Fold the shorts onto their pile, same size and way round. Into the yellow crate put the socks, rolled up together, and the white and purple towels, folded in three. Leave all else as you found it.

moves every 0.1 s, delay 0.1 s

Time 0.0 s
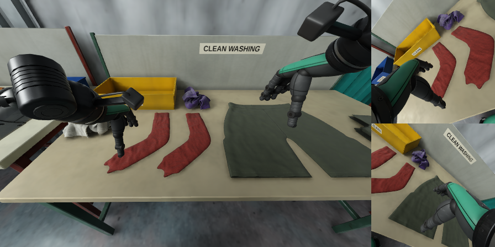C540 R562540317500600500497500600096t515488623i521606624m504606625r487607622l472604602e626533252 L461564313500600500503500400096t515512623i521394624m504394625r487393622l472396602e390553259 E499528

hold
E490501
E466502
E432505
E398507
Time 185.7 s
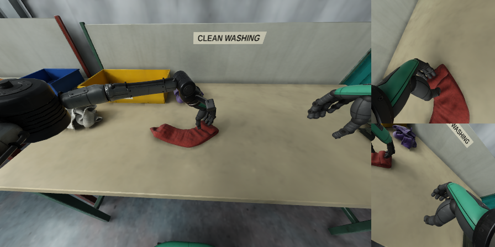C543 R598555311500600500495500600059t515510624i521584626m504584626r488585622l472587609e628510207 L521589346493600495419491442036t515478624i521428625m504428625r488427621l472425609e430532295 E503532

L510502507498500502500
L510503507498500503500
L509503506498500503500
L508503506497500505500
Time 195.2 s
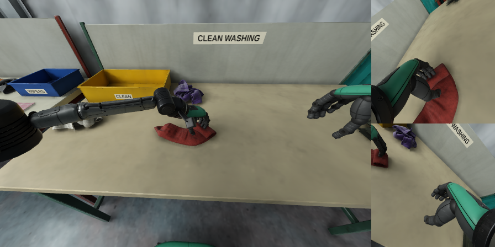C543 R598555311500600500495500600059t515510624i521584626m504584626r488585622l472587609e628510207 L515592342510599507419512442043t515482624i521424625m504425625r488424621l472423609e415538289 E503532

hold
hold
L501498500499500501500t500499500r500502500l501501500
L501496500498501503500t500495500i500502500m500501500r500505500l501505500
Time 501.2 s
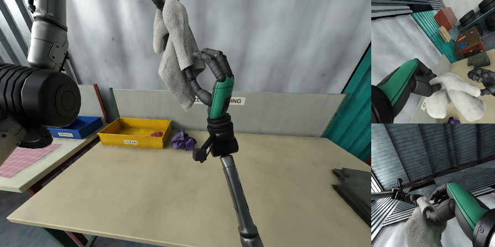C528 R509502330439441553545419461030t515524624i521569625m504569625r487570621l472572609e547602255 L493470351545587518419548468004t522469625i524448626m504452626r487453622l472412610e442512298 E506524

R498491504e503495509
R499492504e501495508
R500492503
R499493502
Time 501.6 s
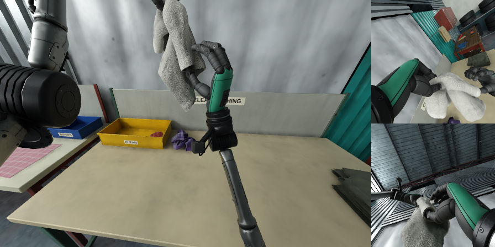C528 R508498332439441553545419461030t515524624i521569625m504569625r488570621l472572609e547600258 L493470351545587518419548468004t522469625i524448626m504452626r487453622l472412610e442512298 E506524

R499495501
R499497501
hold
R500499500
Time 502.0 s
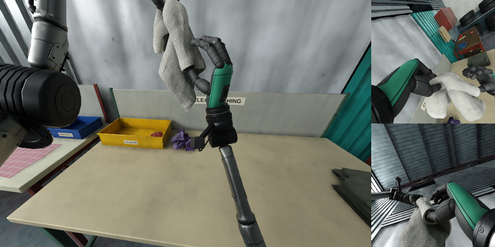C528 R508496333439441553545419461030t515524624i521569625m504569625r487570621l472572609e547599260 L493470351545587518419548468004t522469625i524448626m504452626r487453622l472412610e442512298 E506524

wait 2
Rt500505500i500495500m500495500r500495500l501495500
hold
R500500500t500505500i500495500m500495500r500495500l500495500
Rt500504500i500495500m500495500r500495500l500495500
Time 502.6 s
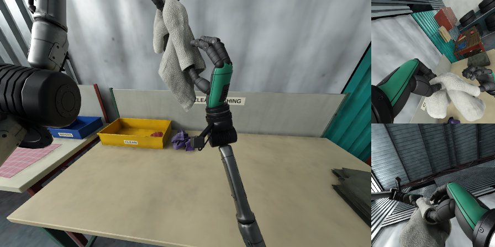C528 R508496333439441553545419461023t515528624i521566625m504566625r487566622l473568609e547599260 L493470351545587518419548468004t522469625i524448626m504452626r487453622l472412610e442512298 E506524

Rt500504500i500495500m500495500r500495500l500495500
Rt500504500i500495500m500495500r500495500l500495500
Rt500504500i500495500m500495500r500495500l500495500
Rt500504500i500495500m500495500r500495500l500495500
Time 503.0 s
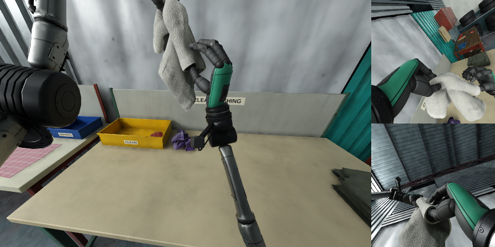C528 R508496333439441553545419461013t515532624i521560625m504560625r488561622l472562609e547599260 L493470351545587518419548468004t522469625i524448626m504452626r487453622l472412610e442512298 E506524

Rt500504500i500495500m500495500r500495500l500495500
Rt500504500i500494500m500495500r500495500l500495500
Rt500504500i500494500m500495500r500495500l500495500
Rt500505500i500494499m500495500r500495500l500495500
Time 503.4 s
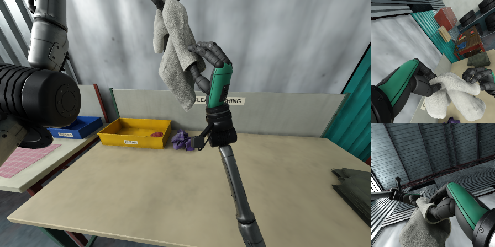C528 R508496333439441553545419461003t515537624i521554626m504554625r487554622l472556609e547599260 L493470351545587518419548468004t522469625i524448626m504452626r487453622l472412610e442512298 E506524

Rt500506500i500493498m500494500r500495500l500495500
Rt500508499r500496500l500496500
Rt500508497i499494498m500497498r500497500
Rt501517494i498490496m501495497
